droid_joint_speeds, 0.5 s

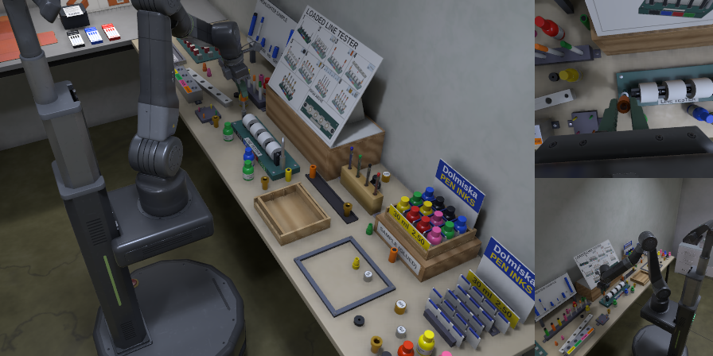R joints -45 24 100 -11 49 52, 438 245 150, 21 0 -98, 0 -100 0, 19. Torso joints 404. Base. Camera -170 -1174 1088, 33 68 -65, 89 -45 -1

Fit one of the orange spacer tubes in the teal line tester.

[-0.01, 0.12, 0.10, -0.07, -0.21, 0.09, 0.89, 0.000, 0.000, 0.000, 0.000]
